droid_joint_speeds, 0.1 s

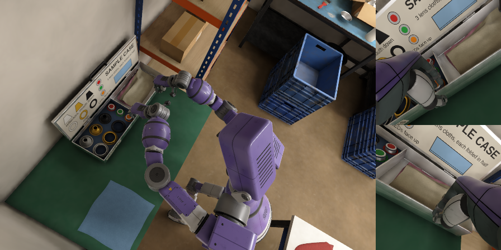R joints 55 44 -11 93 39 -78 15, 574 -364 94, 0 0 -100, 100 -8 0, 0, tips 13 41 123, 18 51 126, 6 44 68, -10 41 60. L joints 103 -12 -89 56 -137 72 -109, 585 -181 92, 0 0 -100, -100 8 0, 24, tips 15 -27 124, 21 -66 126, 4 -66 125, -13 -66 121. Torso joints 440. Base. Camera 381 274 1175, -3 -45 -89, -87 -42 25

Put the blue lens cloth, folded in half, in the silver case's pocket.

[-0.01, 0.00, 0.00, 0.02, 0.00, -0.01, 0.01, 0.99, 0.000, 0.000, 0.000, 0.000, 0.000, 0.000, 0.000, 0.000, 0.000, 0.000, 0.000, 0.000, 0.00, 0.01, 0.00, 0.03, 0.00, 0.01, 0.01, 0.76, 0.000, 0.000, 0.000, 0.000, 0.000, 0.000, 0.000, 0.000, 0.000, 0.000, 0.000, 0.000, 0.000, -0.054, 0.042, 0.00]
